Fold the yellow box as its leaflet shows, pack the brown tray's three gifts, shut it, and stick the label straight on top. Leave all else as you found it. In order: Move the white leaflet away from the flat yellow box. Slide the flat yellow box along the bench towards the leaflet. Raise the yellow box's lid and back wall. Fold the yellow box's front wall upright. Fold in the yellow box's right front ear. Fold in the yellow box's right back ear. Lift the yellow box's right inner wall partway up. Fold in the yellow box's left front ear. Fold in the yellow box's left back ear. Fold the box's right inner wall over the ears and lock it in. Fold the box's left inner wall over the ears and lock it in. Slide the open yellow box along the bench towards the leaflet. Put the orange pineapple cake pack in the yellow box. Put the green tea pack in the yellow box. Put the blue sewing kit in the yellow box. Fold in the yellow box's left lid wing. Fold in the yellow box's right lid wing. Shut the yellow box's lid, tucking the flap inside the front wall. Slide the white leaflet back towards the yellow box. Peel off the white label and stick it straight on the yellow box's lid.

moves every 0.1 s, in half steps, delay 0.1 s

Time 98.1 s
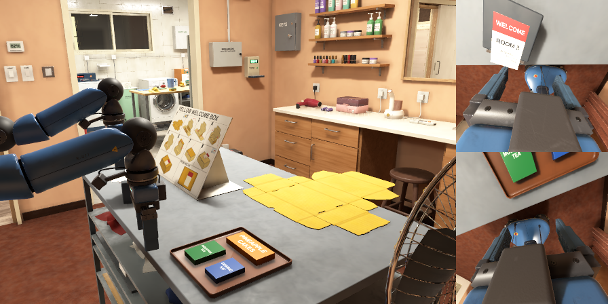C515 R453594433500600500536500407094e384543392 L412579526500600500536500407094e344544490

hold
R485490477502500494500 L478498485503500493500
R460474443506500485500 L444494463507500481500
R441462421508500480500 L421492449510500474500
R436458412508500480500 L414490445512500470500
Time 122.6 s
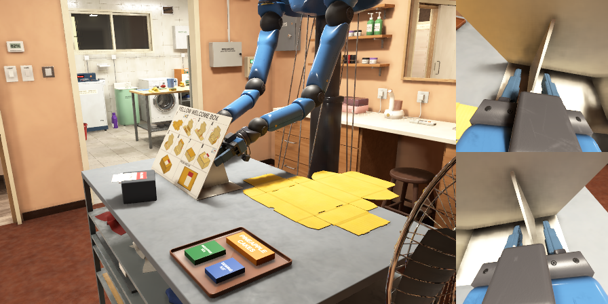C515 R449591617423542452447500585045e535538709 L482591563423542452447500585045e589542636

hold
R502498501500500500460 L503498503500500500460
R502500501500500500460 L502498501500500500460
R500500500500500500460 L500500500500500500460
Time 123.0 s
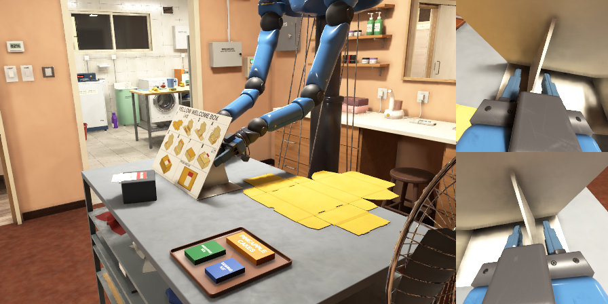C515 R449590617423542452447500585045e535538708 L483591564423542452447500585045e589542637

hold
R500500500500500500460 L500500500500500500461
L500498500
hold
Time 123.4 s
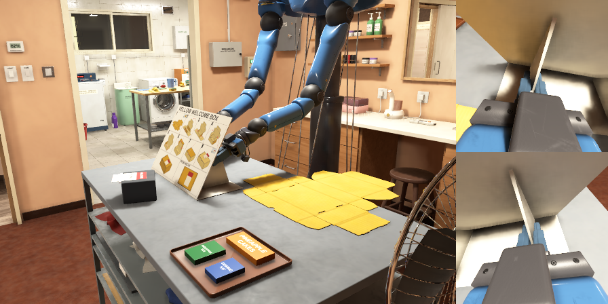C515 R449591617423542452447500585007e535538708 L482591564423543452447500585007e590542637

hold
hold
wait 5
R502498501 L502496501
R503496503
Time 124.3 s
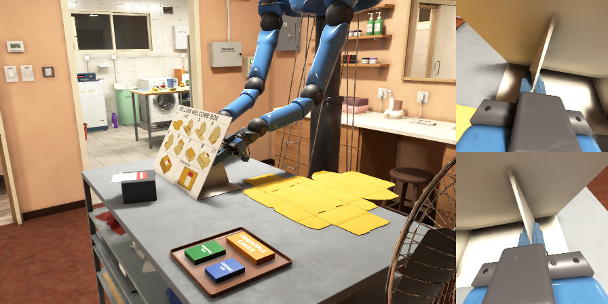C515 R449591617423542452447500585007e535538708 L482591564423543452447500585007e589542636

hold
L502498501
hold
L500496500
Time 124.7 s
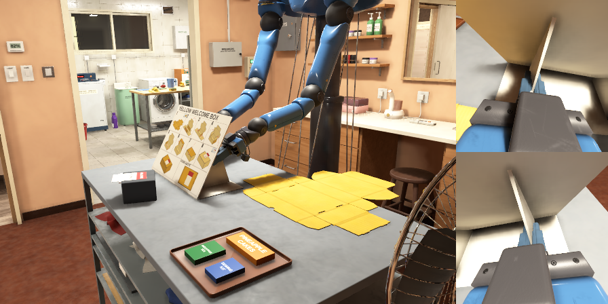C515 R449591617423542452447500585007e535538709 L483591564423543452447500585007e590542637

R500488500 L500488500
R499480502 L497480503
R487480513 L487480513
R475486524 L475486524
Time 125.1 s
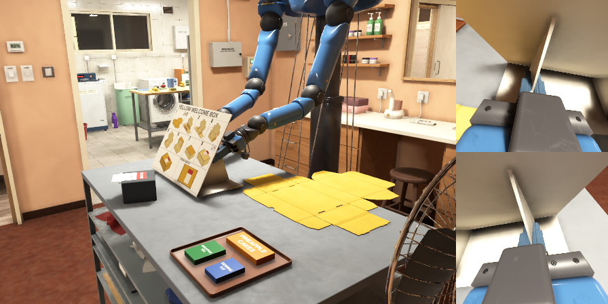C515 R448588618423542452447500585007e535539710 L481588565423543452447500585007e590542637

R469492531 L466492532
R463496535 L462496536
R462498536 L461498538
R463498535 L462498536
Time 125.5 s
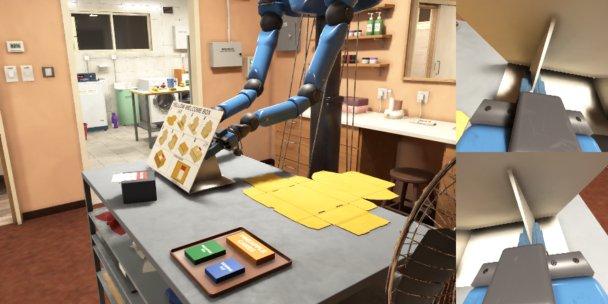C515 R441587625423542452447500585007e534540713 L474587571424543452447500585007e587541638

R463498535 L463496535
R463496535 L462496536
R463498535 L462500536
R466502532 L465502533
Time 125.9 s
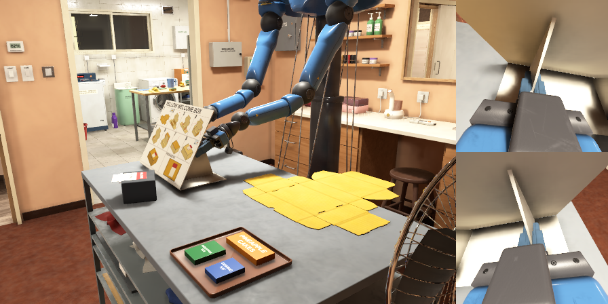C515 R432587632423542452447500585007e531540716 L466587579423543452447501585007e581539640

R478508521 L477508522
R492512509 L491512511
R500512503 L499514504
R503510500500500500533 L502512501502500501533
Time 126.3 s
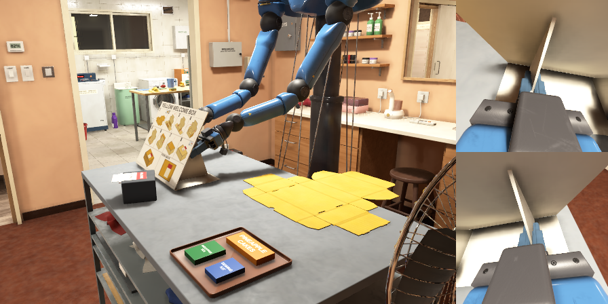C515 R428589636423542452447500585007e528540717 L461589583423543452447500585007e576537640

R503506497
hold
hold
L502500501
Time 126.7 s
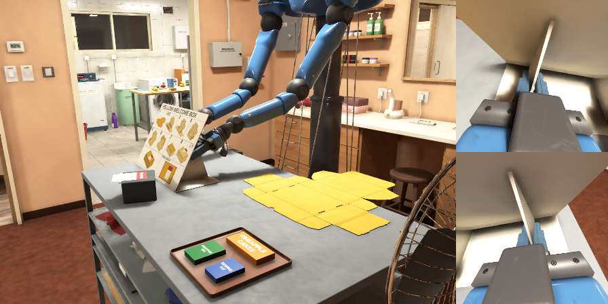C515 R428590636423542452447500585018e528539717 L461590583423542452447500585023e575536640

hold
hold
hold
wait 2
R523488516 L523486514
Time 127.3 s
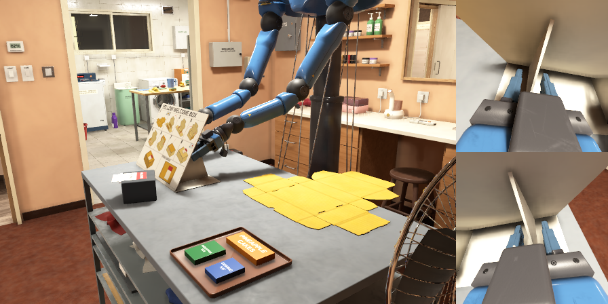C515 R428590636423542452447500585040e528539717 L461591583423543452447500585040e575536640

R545476530 L545474527
R554468535 L556470536
R557468537501502498460 L558470530501498498460
R571492546505510481500 L572492510521488487500
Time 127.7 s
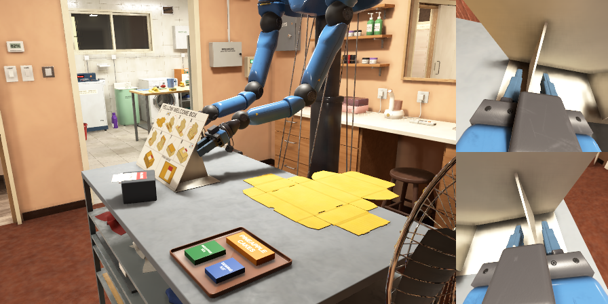C515 R436586641423542452447500585040e536545725 L469586588423543452447500585040e586543645

R586514556511518462500 L584514492543478473500
R595524561513520453500 L590526479552474465500
R597524562514522452500 L595530470552474462500
R598522563514522452500 L597528461549476463500
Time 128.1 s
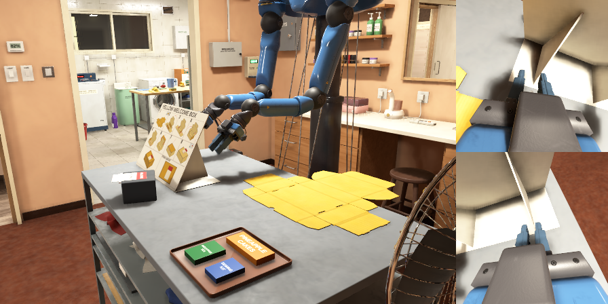C515 R457588655434566465459507591001e550550736 L490588587442571459433487573016e595546646

R603520564514522452500 L598526454549474463500
R603520564515524450500 L597522455547472459500
R603518564515524450500 L596520460543470455500
R603518564515522450500 L595516464540466452500
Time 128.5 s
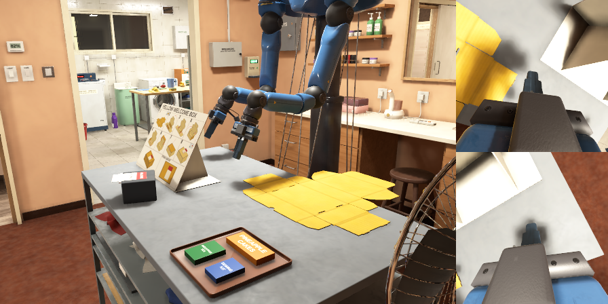C515 R480592669458589483478509597000e555550742 L511594578473594481416486553000e590542635

R604518563515522450500 L590510470538468454500
R604514563515522450500 L557504482524480471500
R598512560514522455500
R560506537509514471500
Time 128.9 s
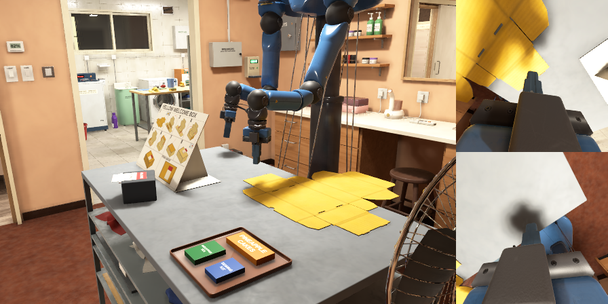C515 R500595681487599496494504600000e557551745 L526596573499600500407499536000e586537627

R520502514
hold
R498502499
hold
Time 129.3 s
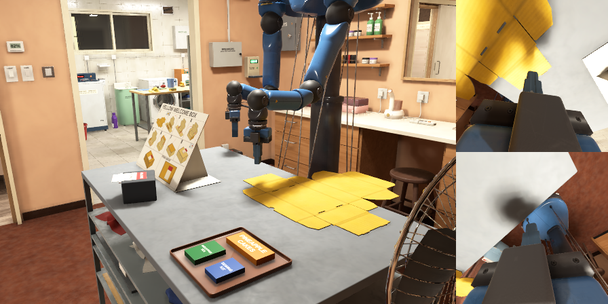C515 R508596686500600499500501600000e559551747 L526596573500600500406500535000e585537627

hold
R500500500
hold
R500500500 L501500498
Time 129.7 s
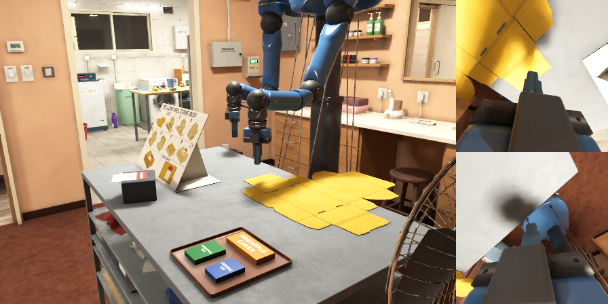C515 R508596686500600500501500600000e559551746 L526596573500600500406500535000e585537627

hold
hold
hold
R500500500 B501502499
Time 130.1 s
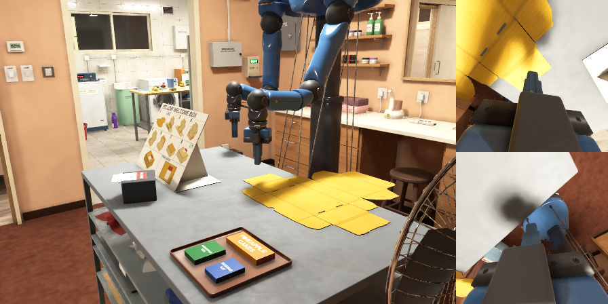C515 R508596686500600500501500600000e559551746 L526596572500600500406500535000e585537626

B501508499
B502516499
B504524499
B505531499
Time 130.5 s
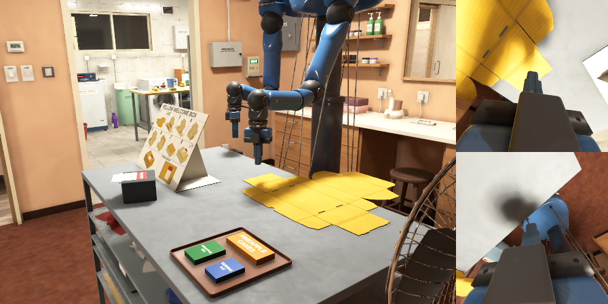C515 R509596683500600499501501600000e561551741 L527596569500600500407500536000e588537621

B506538498
B507545498
B507550498
B508555497
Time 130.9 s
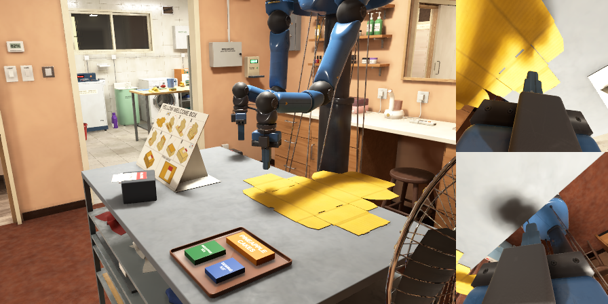C515 R517596666500600500501500600000e570551723 L535596552500600500407500536000e596537603

B509558496
B509561497
B509563497
B510564497
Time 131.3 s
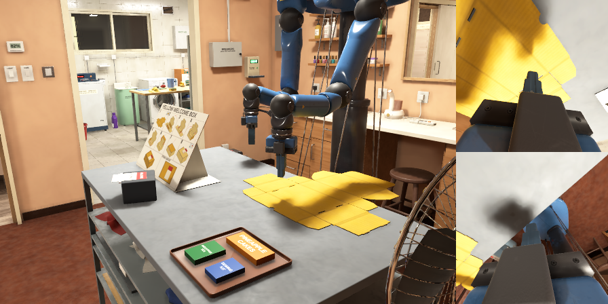C515 R529596643500600500502500600000e582551699 L545596529500600500407500537000e607537579

B510564497
B510562497
B509559497
B508556497
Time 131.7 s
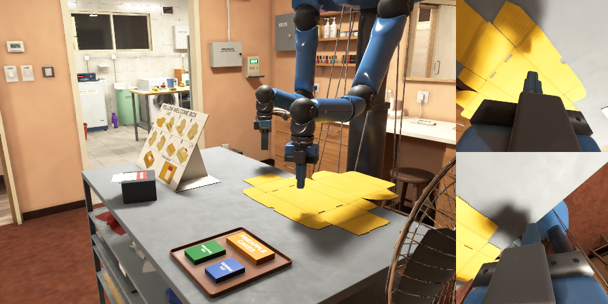C515 R541596617500600500503500600000e594551674 L556596503500600500407500538000e618537553

B508552497
B508546497
B506540498
B505534499
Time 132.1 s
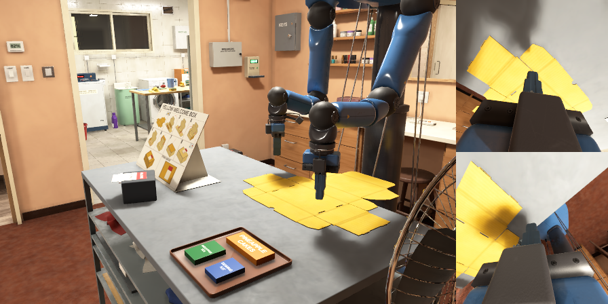C515 R550596597500600500504500600000e603551655 L564596484500600500408500539000e626537534

B504527499
B503518499
B501510499
L498496506
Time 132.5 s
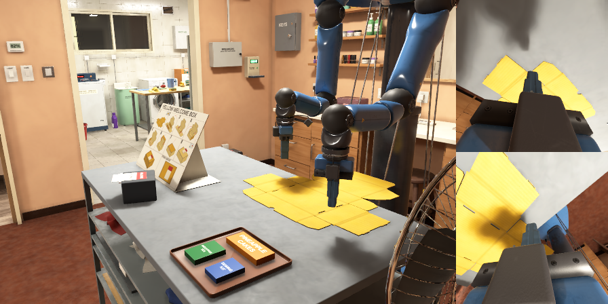C515 R554596588500600500505500600000e607551647 L568596474500600500408500539000e629537526

hold
hold
hold
hold
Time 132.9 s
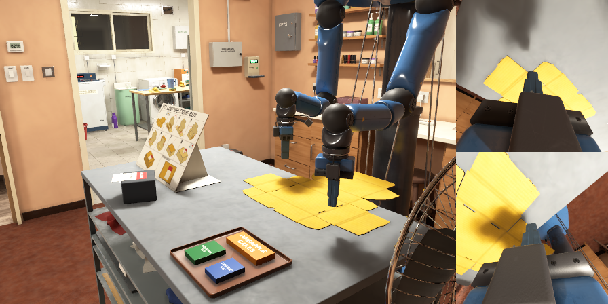C515 R554596589500600500505500600000e607551647 L568596475500600500408500539000e629537526

hold
hold
hold
hold
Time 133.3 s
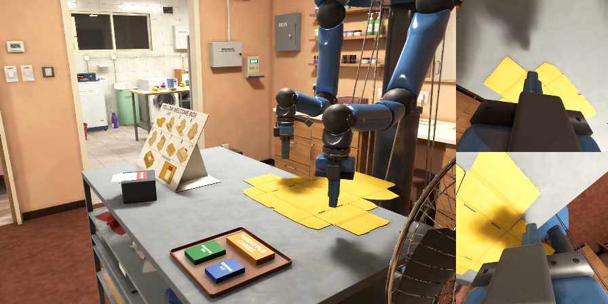C515 R554596588500600500505500600000e607551647 L568596474500600500408500539000e629537526

R499502502 L499502502
R500514500e500514500 L500514500e500514500
R501526498e500530500 L501526498e500530500
R501530498e500534500 L501532498e500536500
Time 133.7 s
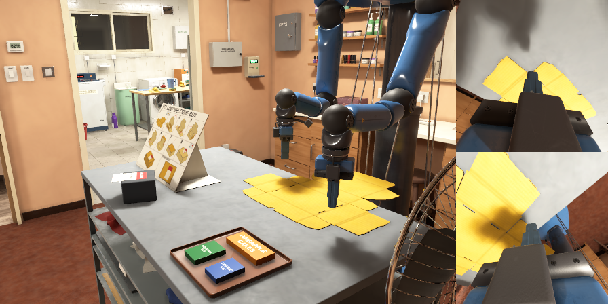C515 R554598588500600500505500600000e607552647 L568597475500600500408500539000e629538526

R500522500e500524500 L500522500e500524500
hold
hold
hold
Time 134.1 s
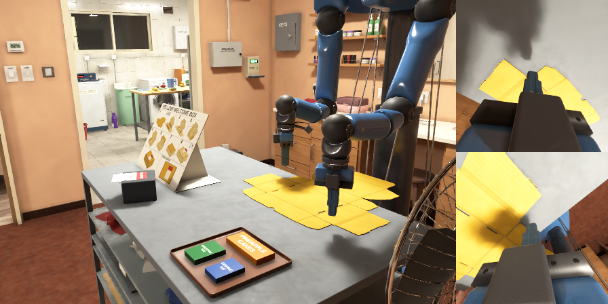C515 R554603588500600500505500600000e607557647 L568602474500600500408500539000e629543526

hold
hold
R504534498 L505536496
R510564497 L510568497500498500500
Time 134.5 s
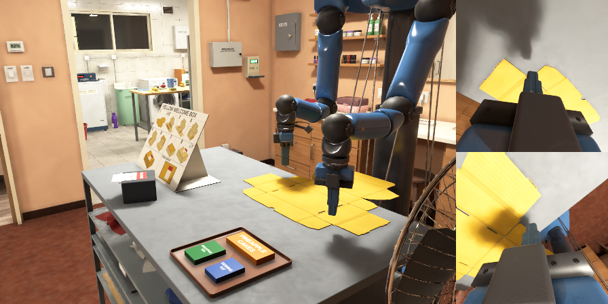C515 R554603588500600500505500600000e608557647 L568603474500600500408500539000e629543526

R508556499 L508558499
R503534500 L503532500
R500520500500500500500 L500518500
R502512501 L500512500
